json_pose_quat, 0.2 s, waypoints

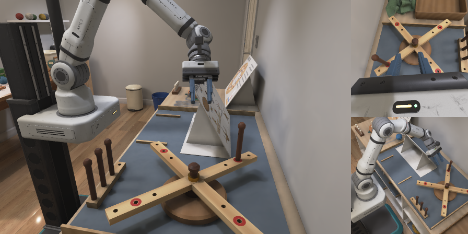R 604 -160 269, 14 -70 -70, -98 -18 -1, 37. Base. Camera 663 -793 480, -20 90 -39, 98 21 -1
{"arm": {"position": [0.604, -0.160, 0.269], "rotation": [0.246, 0.708, -0.590, 0.301], "gripper": 0.037}, "base": [0.000, 0.000, 0.000]}

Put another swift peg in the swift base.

{"arm": {"position": [0.554, -0.182, 0.277], "rotation": [0.263, 0.676, -0.627, 0.285], "gripper": 0.038}}
